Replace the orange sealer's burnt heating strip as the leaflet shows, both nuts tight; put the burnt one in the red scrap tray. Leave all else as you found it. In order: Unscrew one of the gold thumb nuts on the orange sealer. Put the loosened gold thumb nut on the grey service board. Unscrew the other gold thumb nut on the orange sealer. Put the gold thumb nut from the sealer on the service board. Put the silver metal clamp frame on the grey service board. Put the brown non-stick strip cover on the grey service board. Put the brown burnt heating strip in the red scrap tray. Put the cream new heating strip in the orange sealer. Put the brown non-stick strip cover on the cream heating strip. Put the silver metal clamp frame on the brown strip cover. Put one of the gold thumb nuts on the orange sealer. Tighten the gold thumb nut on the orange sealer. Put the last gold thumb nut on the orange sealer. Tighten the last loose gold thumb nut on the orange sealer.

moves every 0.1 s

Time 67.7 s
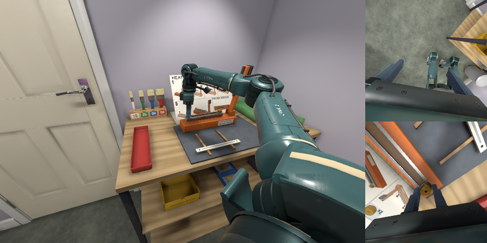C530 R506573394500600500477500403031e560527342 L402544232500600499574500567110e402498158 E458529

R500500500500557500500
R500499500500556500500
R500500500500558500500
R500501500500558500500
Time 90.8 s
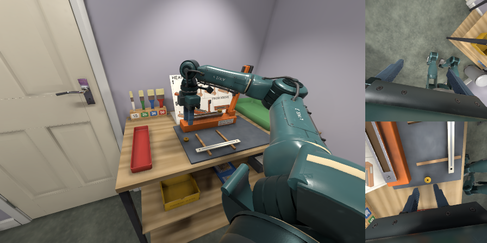C530 R506566369499600500534500406036e573528338 L402543232500600499574500567110e403498158 E458529

R532483528500540500500
R539493534499547500500
R540497534499549500503
R540499534500549499500
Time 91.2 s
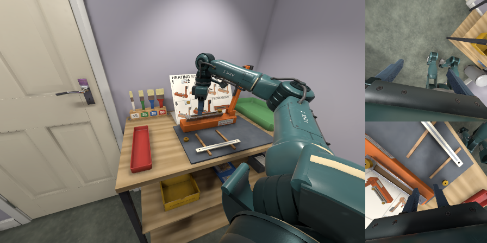C530 R522562384499600499465499406039e576529336 L402543232500600499574500567110e402498158 E458529

R540499535500550499500e503499498
R540499535500550499500e499497500
R539498534501549499500e496495501
R539499534500549499500
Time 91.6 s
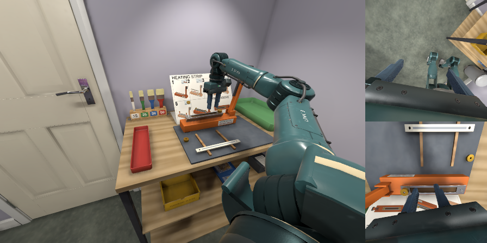C530 R539562399499600499410499456039e576528336 L402544232500600499574500567110e402498158 E458529

R537499533500547499500
R531503527501538499500
R522508520501527499500
R512511511501515499500
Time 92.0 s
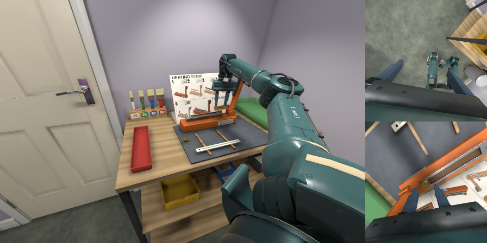C530 R551564409499600499400499505039e571527338 L402543232500600499574500567110e402498158 E458529

R503512504
R500508501
R500504501
R500501500
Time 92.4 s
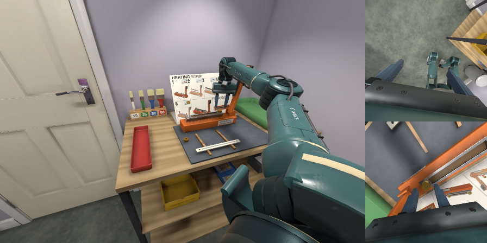C530 R551567410500600500400500507039e571528338 L402543232500600499574500567110e403498158 E458529

hold
hold
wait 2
R500507500500500500495
R500514500500500500494
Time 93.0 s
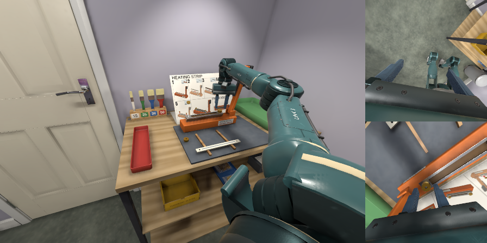C530 R551568410500600500400500507033e572529338 L402543232500600499574500567110e403498158 E458529

R500516500
R500513500
R500507500
hold
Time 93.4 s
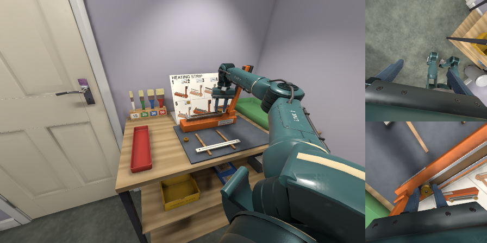C530 R551573410500600500400500507033e573531338 L402543232500600499574500567110e403498158 E458529

hold
R500500500500500500467
hold
hold
hold
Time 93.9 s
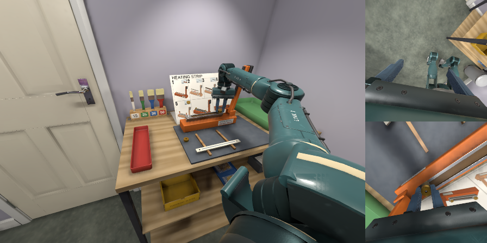C530 R551573410500600500400500507023e573531338 L402543232500600499574500567110e403498158 E458529

hold
hold
R500500500500477500500
R500500500500454500500
R500500500500445500500
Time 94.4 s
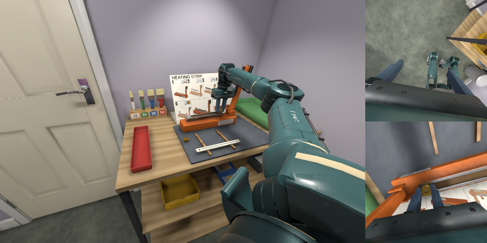C530 R551573410500600500407500464023e573531338 L402543232500600499574500567110e402498158 E458529

R500500500500446500500
R500500500500445500500e500497499
R500500500500445500500
R499500500500444500500
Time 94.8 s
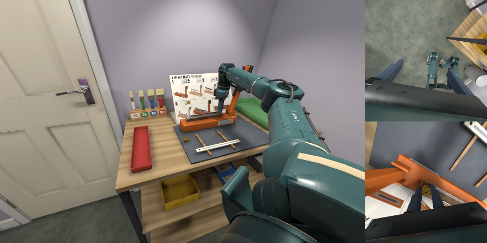C530 R551573410500600500463500407023e573531338 L402543232500600499574500567110e403498158 E458529

R499500500500444500500
R499500500500445500500
R500500499500445500500
R500500499500444500500
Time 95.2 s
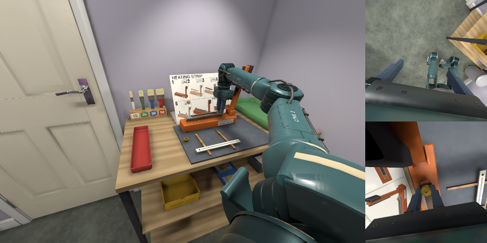C530 R551573410500600500544500410023e573531338 L402543232500600499574501567110e402498158 E458529

R499500499500445500500
R499500499500446500500e501499499
R499500499500447500500
R500500499500460500500
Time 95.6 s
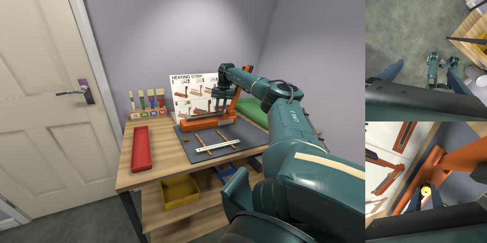C530 R551573410500600500594500466023e573531338 L402543232500600499574501567110e402498158 E458529

R500500499500477500510
R500500499500489500508
hold
hold
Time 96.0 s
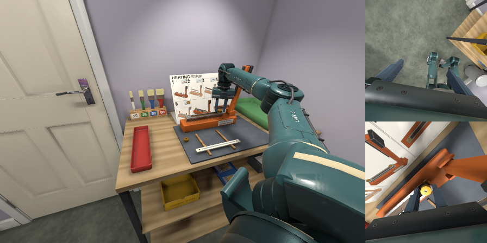C530 R551573410500600500598500481031e573531338 L402543232500600499574500567110e402498158 E458529

hold
hold
R500500500500525500500
R500500500500550500500
R500500500500560500500
